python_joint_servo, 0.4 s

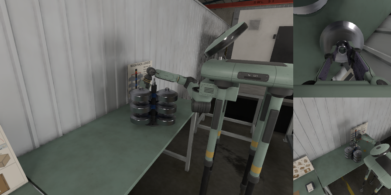R joints 67 97 -72 106 -77 83 -93, 747 -43 100, 28 28 -92, 65 65 39, 28. Torso joints 600. Base. Camera 18 1050 568, 49 -81 -33, -85 -52 2
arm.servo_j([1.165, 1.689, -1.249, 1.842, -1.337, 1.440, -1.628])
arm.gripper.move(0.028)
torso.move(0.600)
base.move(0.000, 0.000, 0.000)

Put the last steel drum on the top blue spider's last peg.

arm.servo_j([1.164, 1.720, -1.202, 1.814, -1.296, 1.470, -1.634])
arm.gripper.move(0.015)
